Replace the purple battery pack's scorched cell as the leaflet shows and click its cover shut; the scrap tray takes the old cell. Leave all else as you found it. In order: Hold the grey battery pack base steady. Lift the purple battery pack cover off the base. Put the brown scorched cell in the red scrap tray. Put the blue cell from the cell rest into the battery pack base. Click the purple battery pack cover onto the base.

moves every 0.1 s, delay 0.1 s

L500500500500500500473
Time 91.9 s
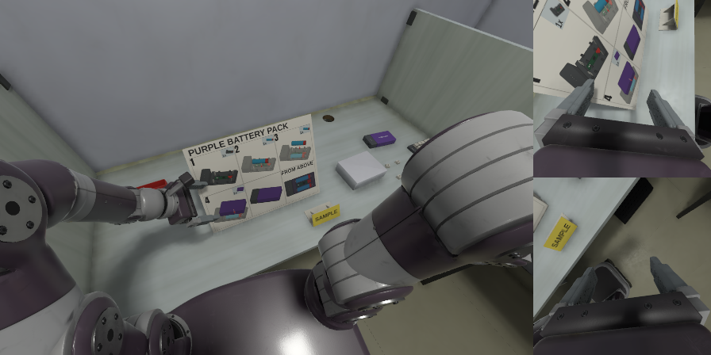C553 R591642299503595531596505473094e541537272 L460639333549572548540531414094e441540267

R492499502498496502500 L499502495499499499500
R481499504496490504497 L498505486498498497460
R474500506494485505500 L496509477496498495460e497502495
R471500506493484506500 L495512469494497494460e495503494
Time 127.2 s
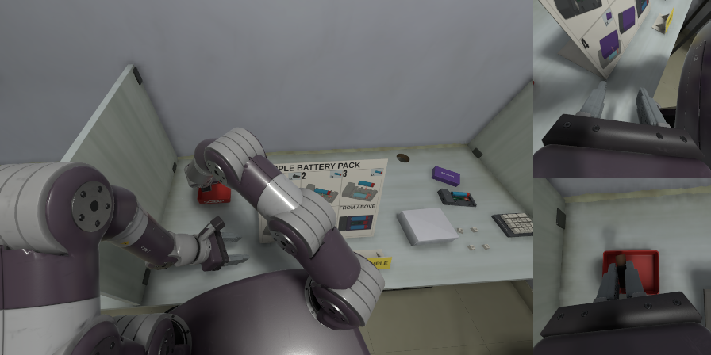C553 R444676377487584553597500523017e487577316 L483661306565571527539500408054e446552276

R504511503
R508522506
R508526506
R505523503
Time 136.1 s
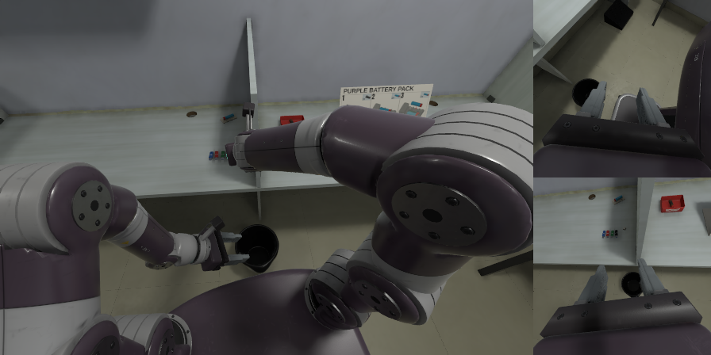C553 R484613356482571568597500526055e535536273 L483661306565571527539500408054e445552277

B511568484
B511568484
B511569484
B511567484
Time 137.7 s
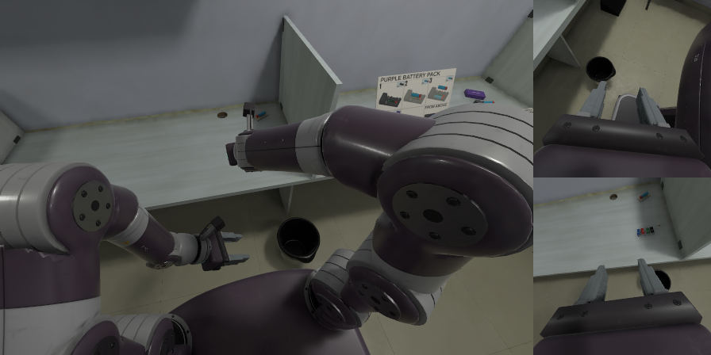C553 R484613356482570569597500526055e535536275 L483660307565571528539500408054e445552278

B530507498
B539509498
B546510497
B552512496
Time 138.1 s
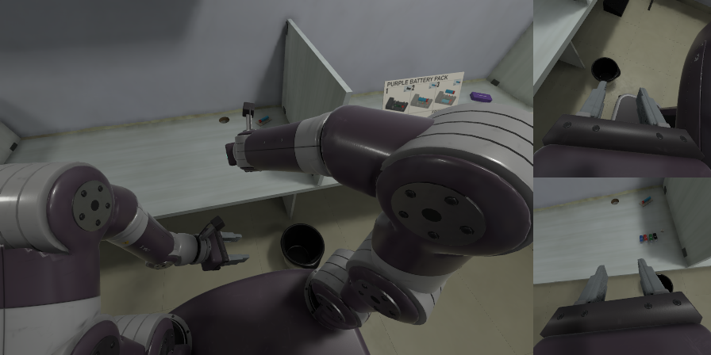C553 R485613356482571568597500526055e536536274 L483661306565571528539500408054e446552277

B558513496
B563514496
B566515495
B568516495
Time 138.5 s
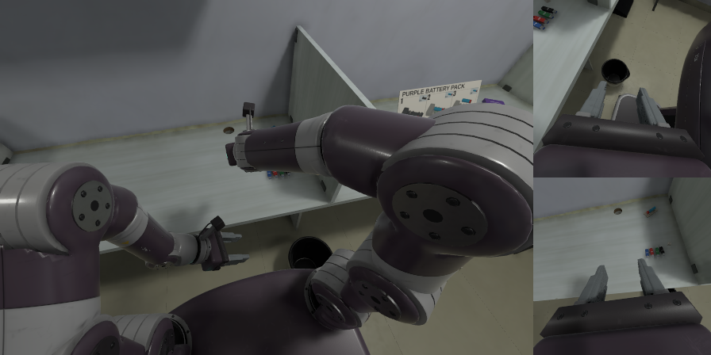C553 R485613356482571568597500526055e536536273 L483661306565571528539500408054e445552277

B568516495
B567515496
B566514496
B563514496
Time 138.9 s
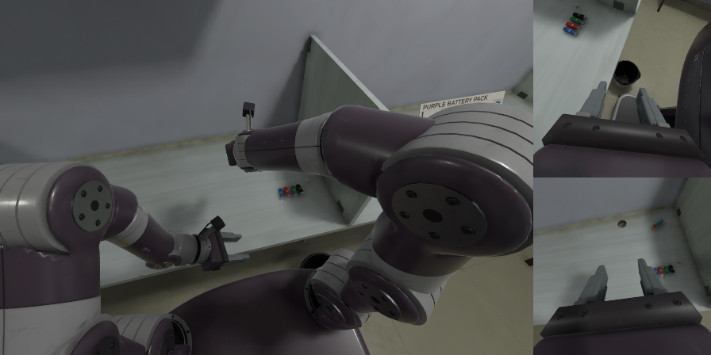C553 R485613356482571568597500526055e536536273 L483661306565571527539500408054e446552277

B557513496
B552512496
B546510496
B538509497
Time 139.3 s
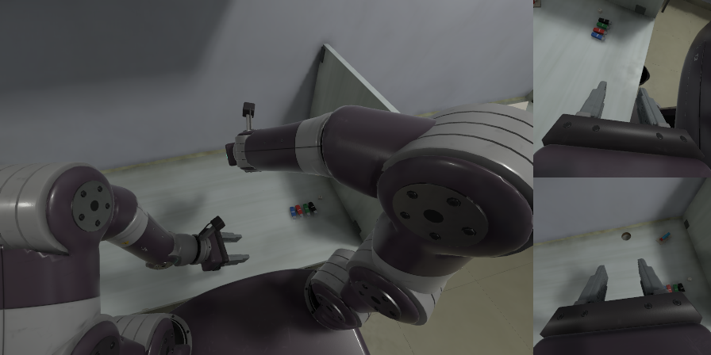C553 R485614355482571568597500526055e537536273 L483661306565571527539500408054e446552276

B530507498
B521505499
B511502499
hold
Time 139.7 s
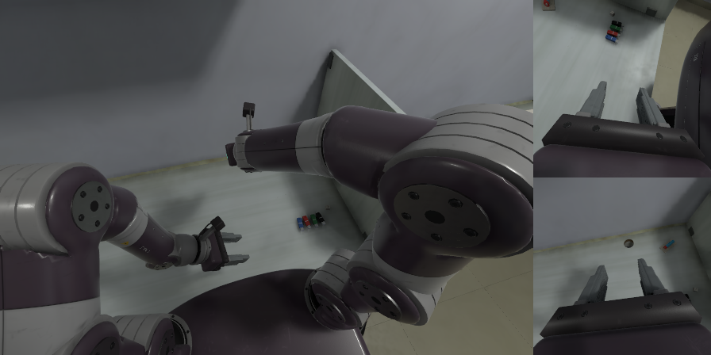C553 R485614355482571568597500526055e537536272 L483661305565571527539499408054e446552275

hold
hold
hold
hold
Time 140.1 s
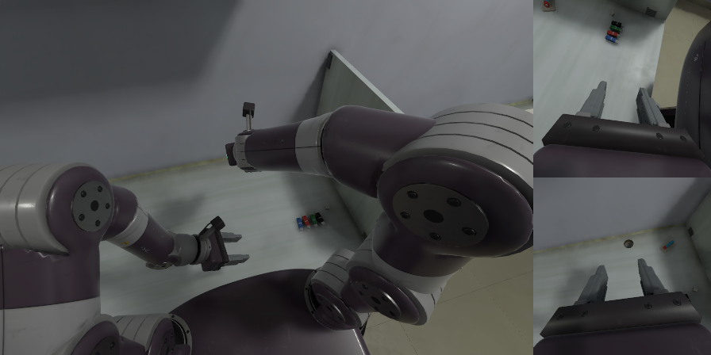C553 R485613356482571568597500526055e536536274 L483661306565571527539500408054e445552277

hold
hold
R504505509499504500500
R508512520498509500500
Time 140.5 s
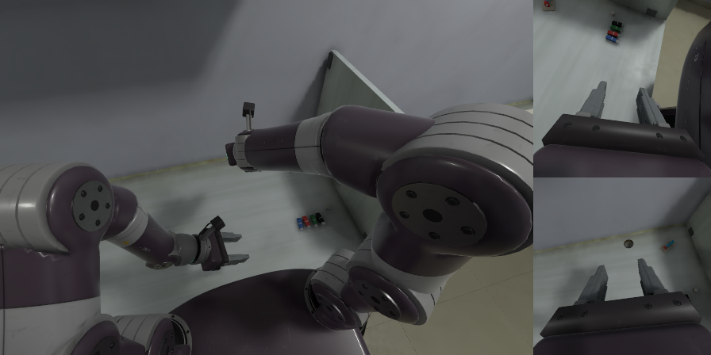C553 R485614357483571568597500524055e535536275 L483661306565571528539500408054e445552277

R512518531498513501500
R516523537497515501500
R519527539497517501500
R520529538497517500500
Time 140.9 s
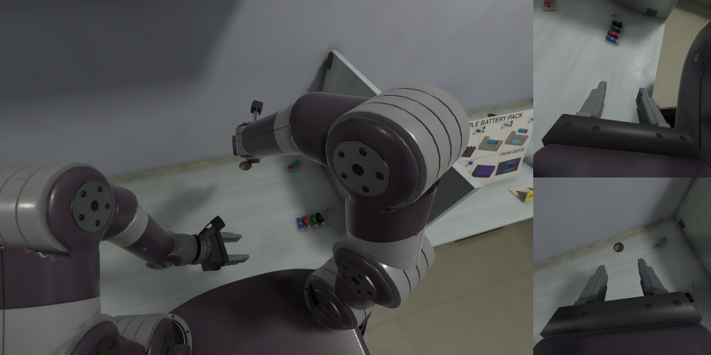C553 R492624372497575566600502502055e526540288 L483661306565571528539500408054e446552277

R521529536498516500500
R522530534498516501500
R524531532499516501500
R524533530499516501500
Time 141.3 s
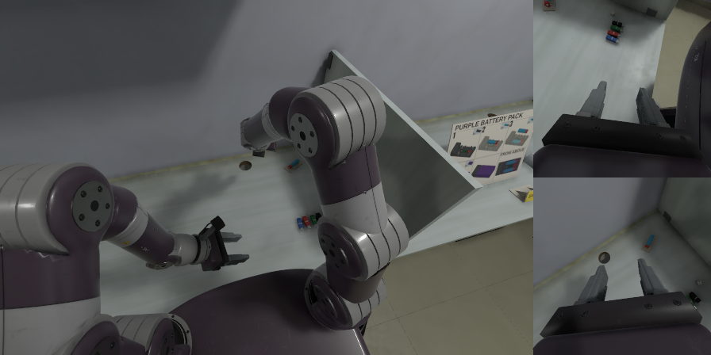C553 R501638387512577562598502479055e519548305 L483661306565571528539500408054e446552276

R525534529499515500500
R526534527498515500500
R526535525498515501500
R527536524499515501500
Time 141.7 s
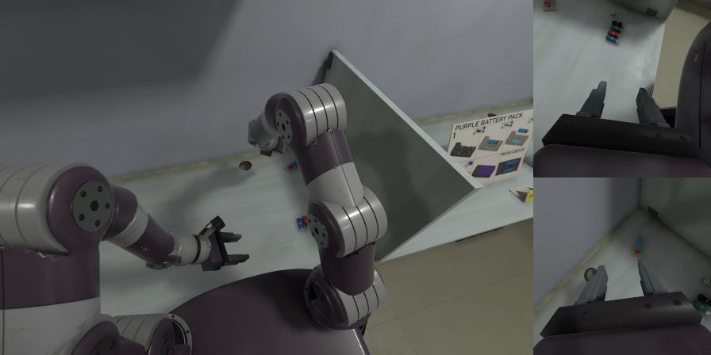C553 R512653399524580555591501458055e517559321 L483661306565571527539500408054e446552276

R528537522499515500500
R528537520499514500500
R528538518499514500500
R528537516499514500500
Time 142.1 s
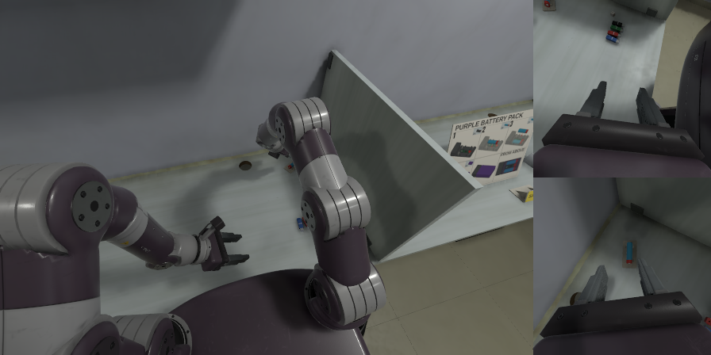C553 R523670408535581546579500439055e518574334 L483661306565571528539500408054e446552276

R523532512500511500500
R517523508500508500500
R510512504500505500500
hold
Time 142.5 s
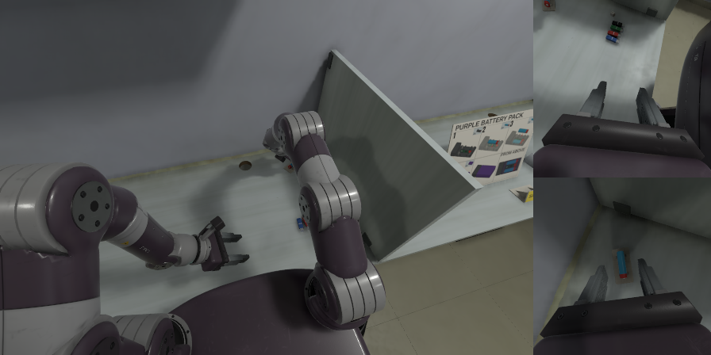C553 R531681412541582540571499429055e520585340 L483661306565571527539500408054e446552276

hold
hold
hold
R503510505501500501489
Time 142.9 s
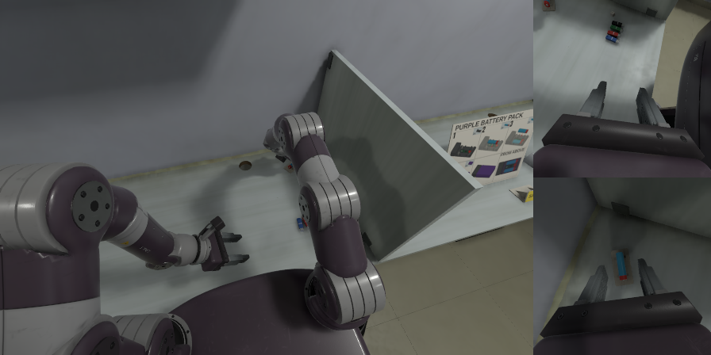C553 R531681412541582540571499429055e520585341 L483661306565571527539500408054e446552276

R506520510501500501483
R507522510
R505520508
R502517504
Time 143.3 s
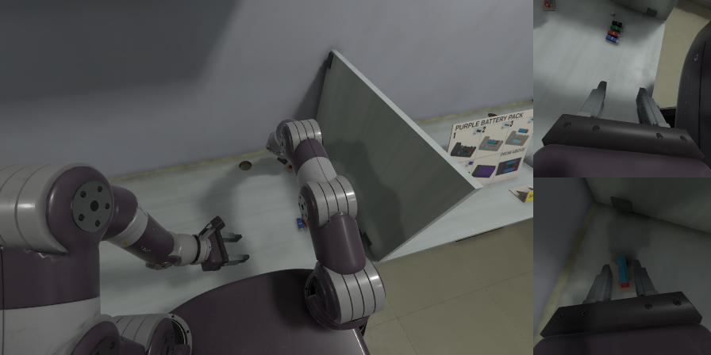C553 R533690416540582540570500429038e521594344 L483661306565571527539500408054e446552276

R500514501
R500507499
R500502499
hold
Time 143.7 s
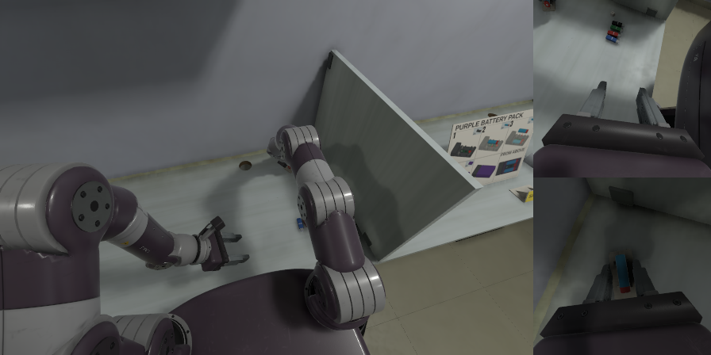C553 R534694417540582541571500429038e521597345 L483661306565571527539500408054e446552276

R500499499500499500462
hold
hold
hold
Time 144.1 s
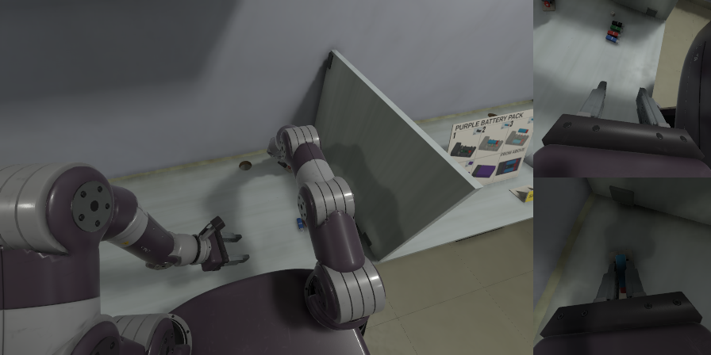C553 R534694417540582541571500430017e521597345 L483661306565571527539500408054e446552276

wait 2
R499485498
R497472495500498500500
R493472488497492501500
R489480481495486502500
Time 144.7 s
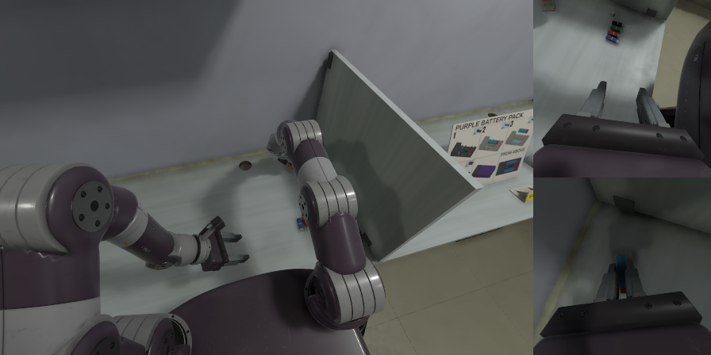C553 R532686415537583542575500434017e522589342 L483661306565571527539500408054e446552276

R487484477494483503500
R486486476494482503500
R486486476494481503500
R486486476495481502500
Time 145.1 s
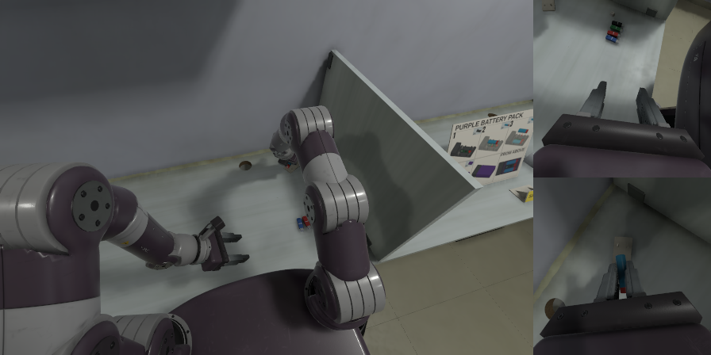C553 R526680405522587543590499456017e523576336 L483661306565571527539500408054e446552276

R486487475496481502500
R486488475496481502500
R485487475497481503500
R485487475498481503500
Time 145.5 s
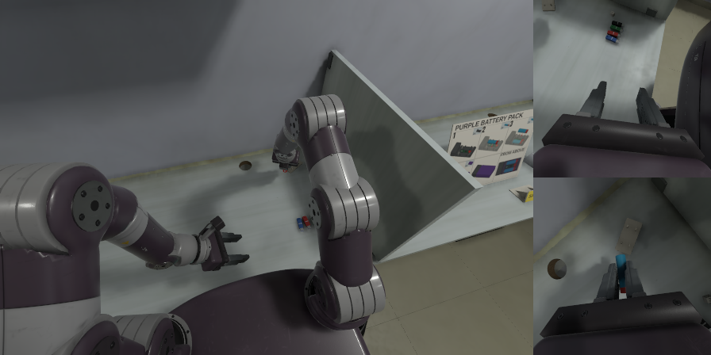C553 R520674395508590544598500482017e525566330 L483661306565571527539500408054e446552276

R486488474498480502500
R486488474499480502500
R485488474500480502500
R485489474500481502500
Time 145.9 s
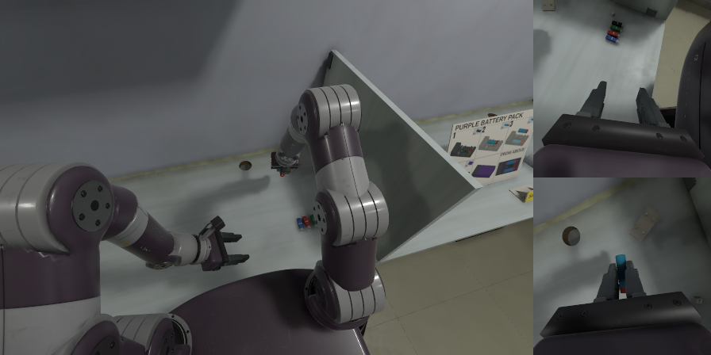C553 R514669385493590543599502511017e527558323 L483661306565571527539500408054e446552276

R486490474501481503500
R486490474501480503500
R486489474502480502500
R485490474503481503500
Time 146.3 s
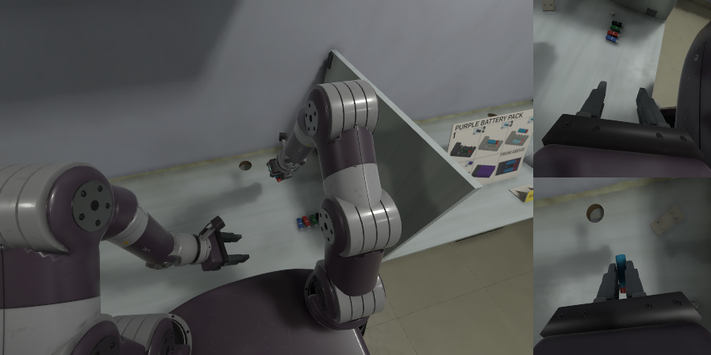C553 R508664375478589541592505539017e528553316 L483661306565571527539500408054e445552277

R485490474503481503500
R486489474504481503500
R486489475504481503500
R485490475505481504500
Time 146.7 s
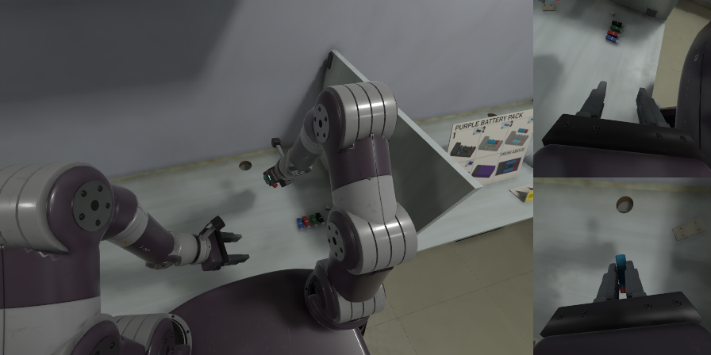C553 R501659365464585538578505563017e530550308 L483661306565571527539500408054e445552277

R485490475506481504500
R486490475506482504500
R486490475507482504500
R487491476507483504500
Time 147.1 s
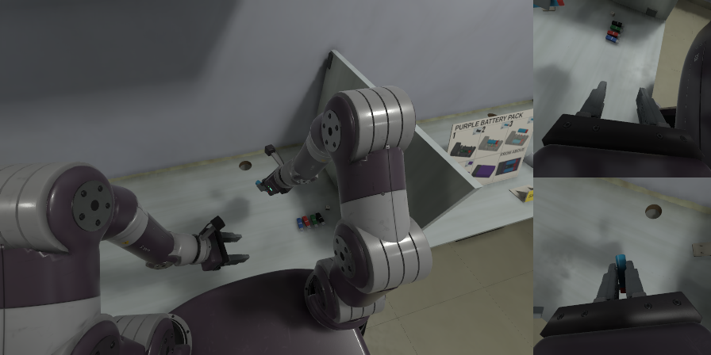C553 R495655354450579534558502581017e532548302 L483661306565571527539500408054e445552277

R492494485504489503500
hold
R499499499
hold
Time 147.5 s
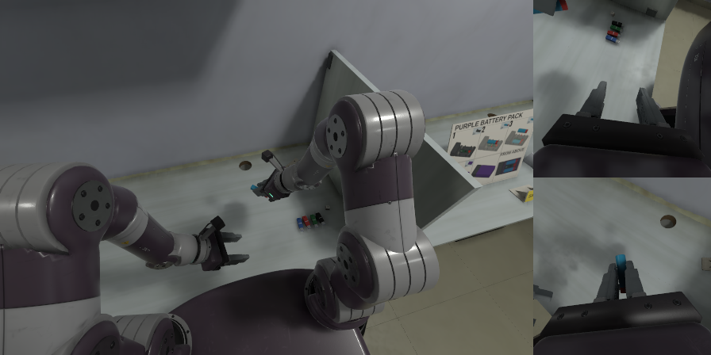C553 R493654351444577532550500587017e532548300 L483661306565571527539500408054e445552277

hold
B495499500
B487497500
B478495500
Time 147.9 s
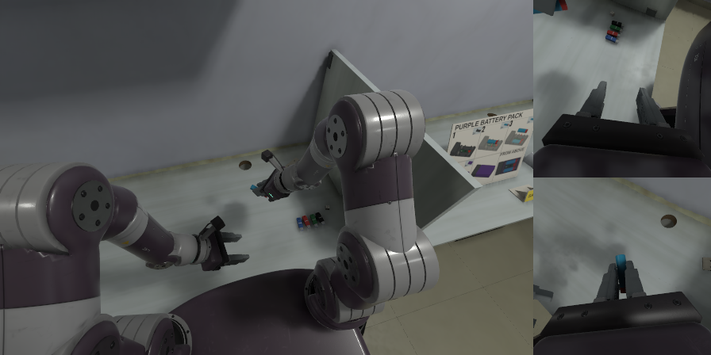C553 R493654350444577532550500587017e533548299 L483661305565571527539499408054e446552275

B469494500
B460492500
B453490499
B447489499
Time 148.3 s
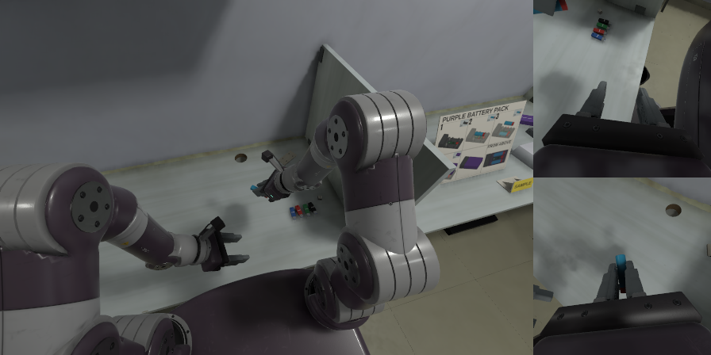C553 R493654350444577532550500587017e533548299 L483661306565571527539500408054e446552276

B442488500
B437487500
B434486500
B432486499
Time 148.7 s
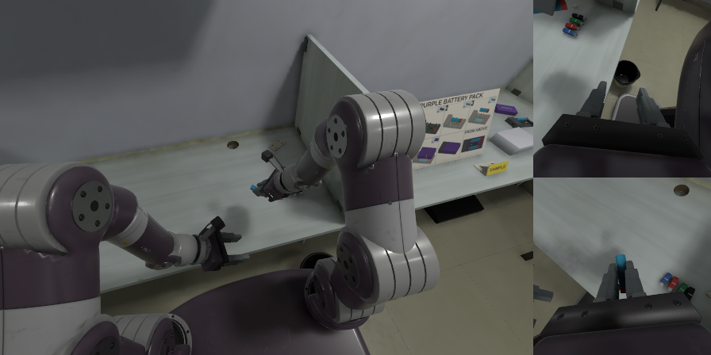C553 R493654351444577532550500587017e532548300 L483661306565571527539500408054e446552276

B431486499
B433486500
B435486500
R500500500 B439487499
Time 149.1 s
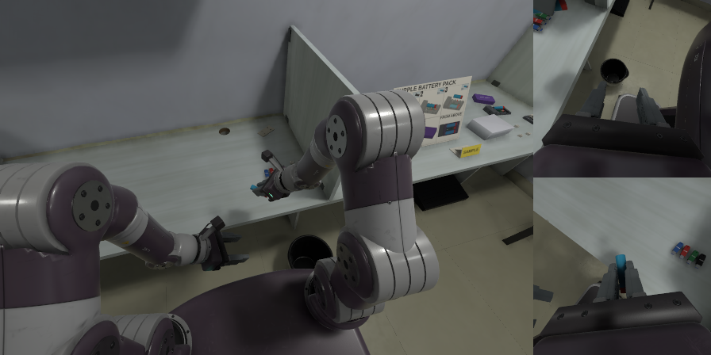C553 R493654351444577532550500587017e532548301 L483661306565571527539500408054e445552277

B444489499
B449490500
B457491500
B465492500
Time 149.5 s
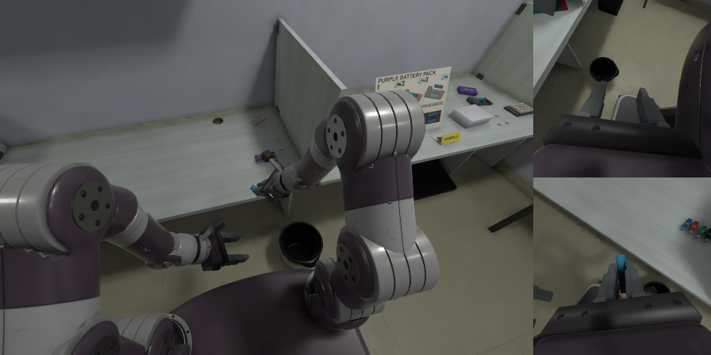C553 R493653351444576532550500587017e532548301 L483661307565571528539500408054e445552278

B473494500
B482496500
B491498500
B497498500
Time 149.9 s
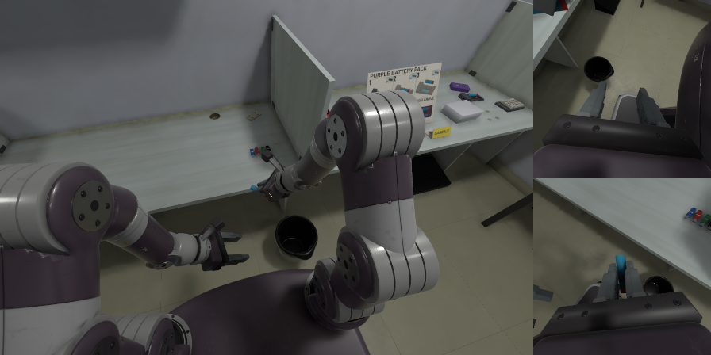C553 R493653351444576532550500587017e532548301 L483661307565571528539500408054e445552278

B500493500
B501486500
B501479500
B500472500
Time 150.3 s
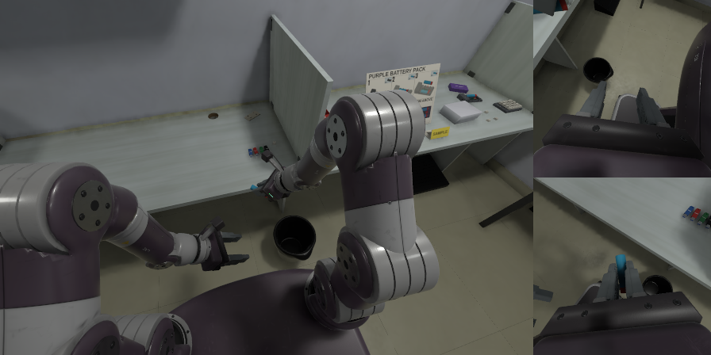C553 R493654351445577532550500587017e533548300 L483661306565571527539500408054e446552277

B500465500
B500459500
B500453500
B501448500
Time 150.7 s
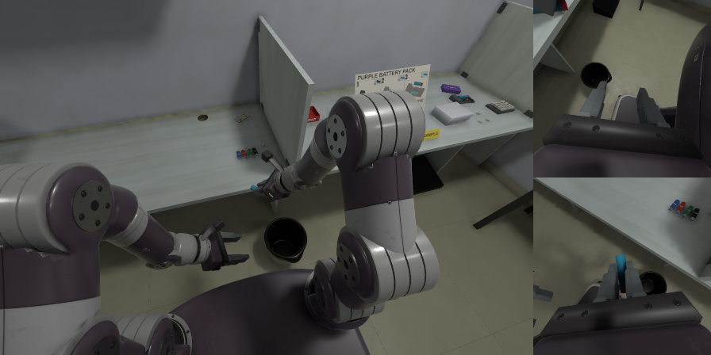C553 R493654351444577532550500587017e533548301 L483661306565571527539500408054e446552277

B501444500
B500439500
B500436500
B501433500
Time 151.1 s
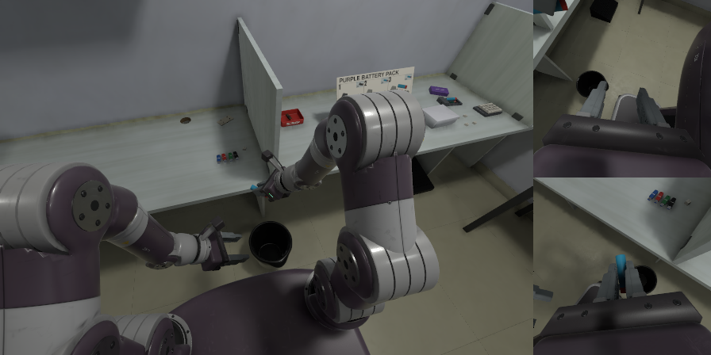C553 R493654351444577532550500587017e533548300 L483661306565571527539500408054e446552277

B501430500
B500428500
B500427500
B501427500
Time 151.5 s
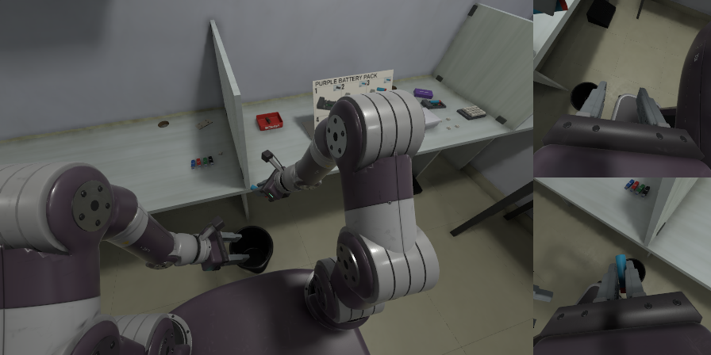C553 R493654351444577532550500587017e532548300 L483661306565571527539500408054e446552277

B501427500
B500428500
B500430500
B501432500
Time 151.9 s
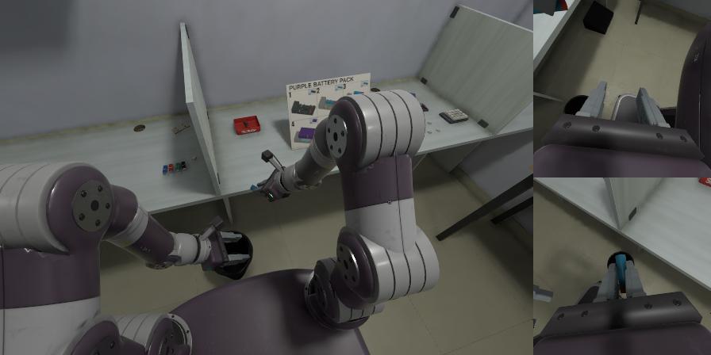C553 R493654351444577532550500587017e532548300 L483661306565571527539500408054e445552277

B501435500
B500438500
B500443500
B501447500
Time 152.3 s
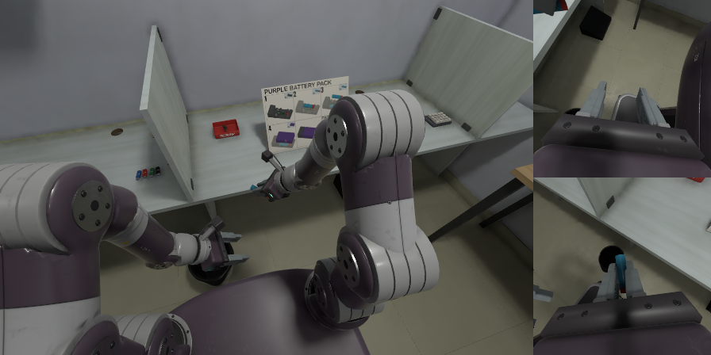C553 R493654351444577532550500587017e532548300 L483661306565571527539500408054e445552276

B501452500
B500457500
B500464500
B500470500
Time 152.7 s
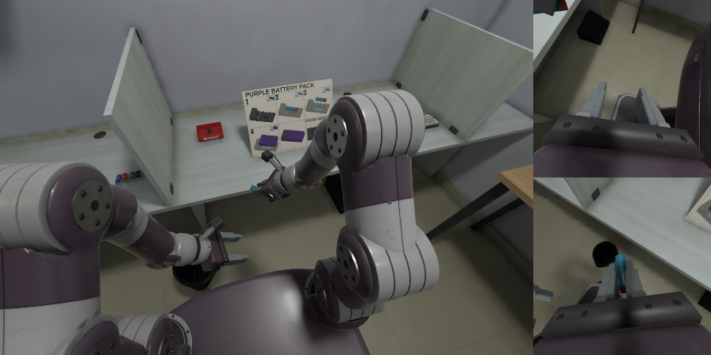C553 R493654351444577532550500587017e531548300 L483661306565571527539500408054e445552276

B500477500
B500484500
B500491500
B500496500
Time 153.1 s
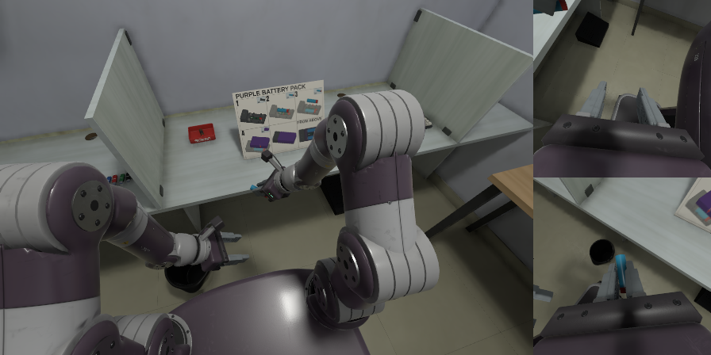C553 R493654351444577532550500587017e531548300 L483661306565571527539500408054e445552276

B502496500
B504492500
B506487500
B508482500
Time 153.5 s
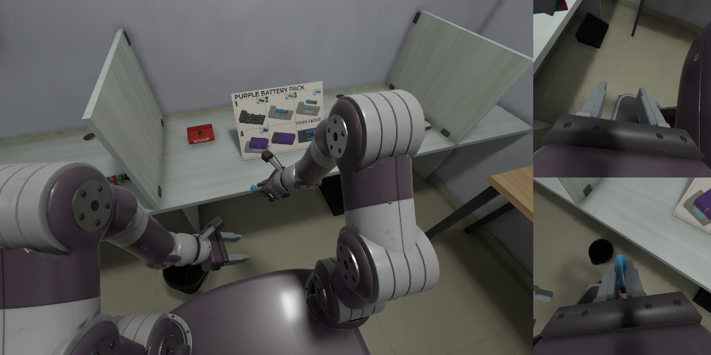C553 R493654351445577532550500587017e533548301 L483661306565571528539500408054e446552277

B510477500
B512472500
B514467499
B516463499
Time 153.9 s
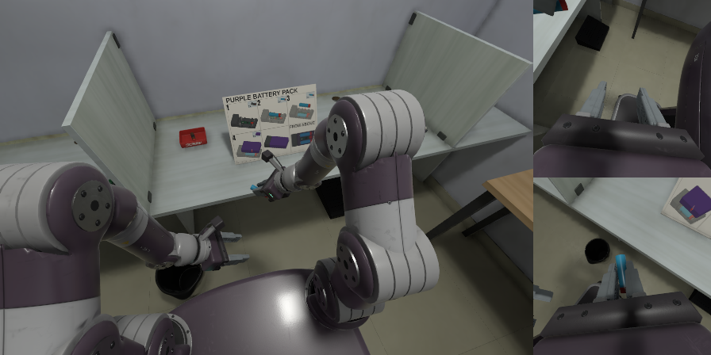C553 R493654351444577532550500587017e533548301 L483661306565571528539500408054e446552277

B517459500
B519454500
B521450500
B522448500
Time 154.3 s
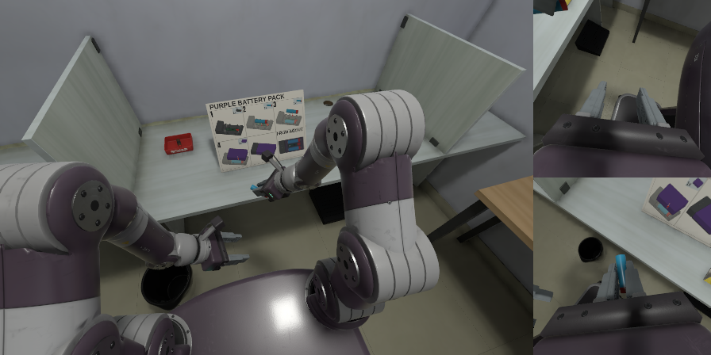C553 R493654351444577532550500587017e533548301 L483661306565571527539500408054e446552277

B524445500
B525442500
B526439499
B527436499
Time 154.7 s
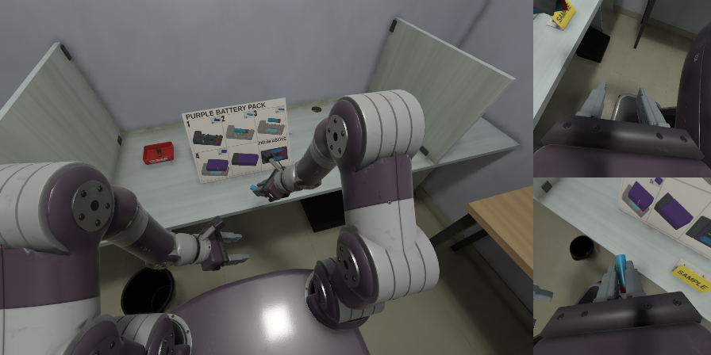C553 R493654351444577532550500587017e533548301 L483661306565571527539500408054e446552277

B528435500
B528434500
B529433500
B530431499
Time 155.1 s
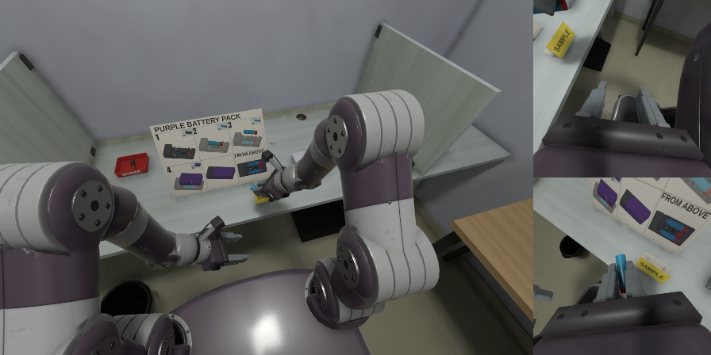C553 R493654351444577532550500587017e532548301 L483661306565571527539500408054e446552277

B530431499
B529431500
B529431500
B529433500
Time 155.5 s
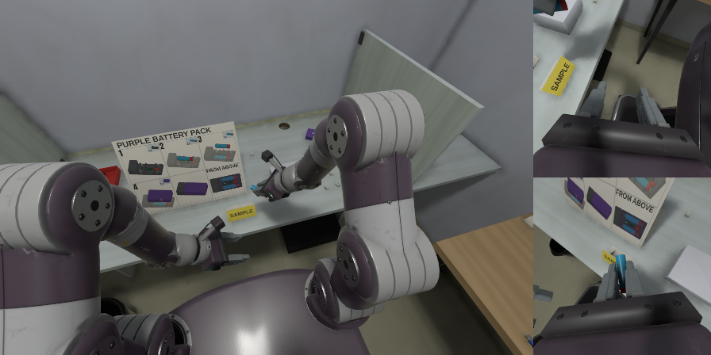C553 R493654351444577532550500587017e532548300 L483661306565571527539500408054e445552276

B528434499
B528434499
B527436500
B526439500
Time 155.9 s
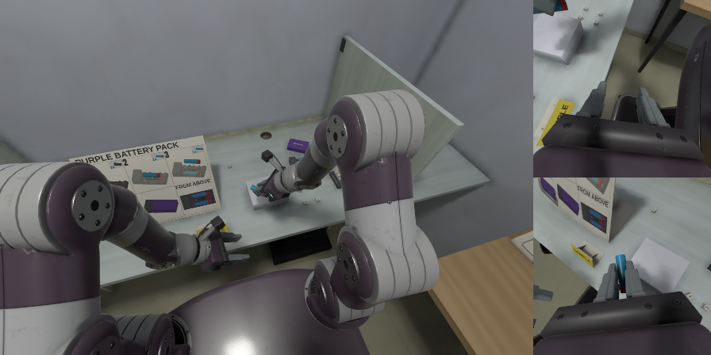C553 R493654351444577532550500587017e532548300 L483661306565571527539500408054e445552276

B525441500
B524444500
B523447500
B522450499
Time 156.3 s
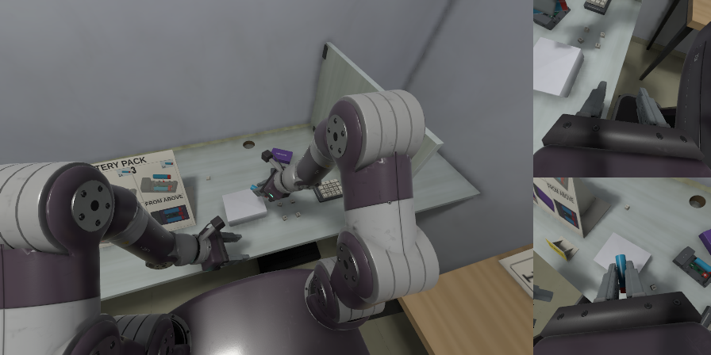C553 R493654351444577532550500587017e532548300 L483661306565571527539500408054e445552277

B520454499
B518458500
B516462500
B514466500
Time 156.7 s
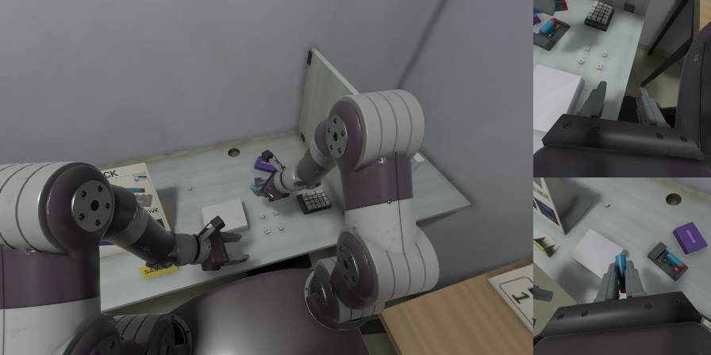C553 R493654351444577532550500587017e532548300 L483661306565571527539500408054e445552276

B512471500
B510476500
B509480500
B507485500
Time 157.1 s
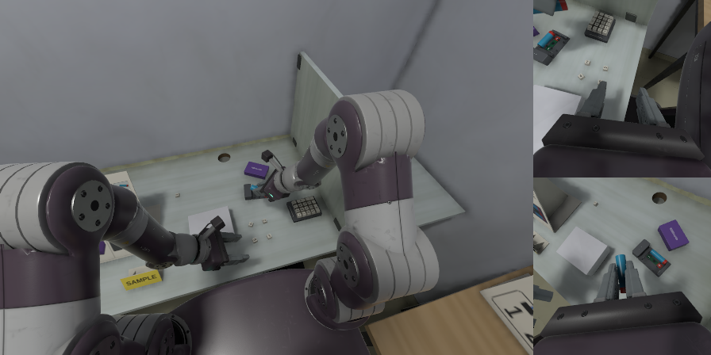C553 R493654351444577532550500587017e532548300 L483661306565571527539500408054e445552276

B504491500
B501496500
hold
hold
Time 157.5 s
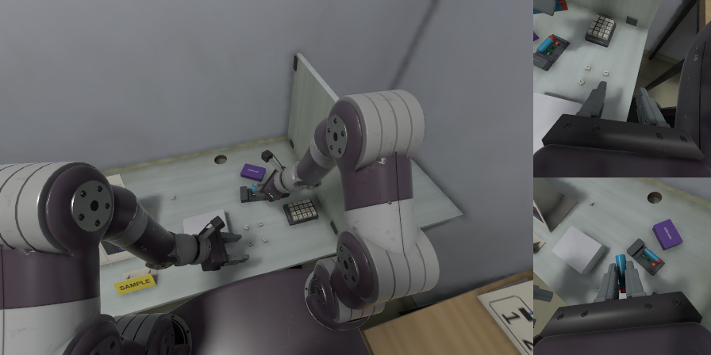C553 R493654351444577532550500587017e532548300 L483661306565571527539500408054e445552277

hold
hold
hold
hold
